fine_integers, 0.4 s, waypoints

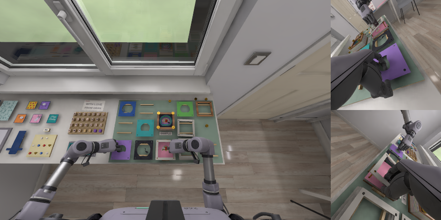R 234 -59 48, -1 3 -100, -4 100 3, 3, tips 15 39 123, 22 58 123, 5 57 123, -12 43 56, -28 40 51. L 240 341 16, 0 0 -100, -18 98 0, 16, tips 15 -24 108, 23 -66 110, 5 -44 74, -11 -40 66, -27 -38 59. Base. Head 0 69. Camera 216 0 814, 36 0 -93, 0 -100 0
23448,-5854,4812,643,-31321,-475,338,1513,3925,12269,2151,5850,12343,500,5677,12282,-1177,4284,5580,-2763,3963,5122,24000,34116,1583,2820,-31275,-32,1567,1547,-2400,10804,2260,-6581,10952,500,-4354,7414,-1129,-3999,6619,-2705,-3762,5942,0,0,0,17,11984

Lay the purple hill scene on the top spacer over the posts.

25943,-8181,8717,636,-31326,-472,2373,1513,2725,12369,2239,6633,12451,500,6808,12516,-1150,3975,6487,-2738,3772,5825,23993,34129,1555,2819,-31275,-38,1179,1643,-2632,10740,2259,-6284,10791,500,-4354,7114,-1129,-3999,6319,-2705,-3762,5742,-11,22,0,-8,11981
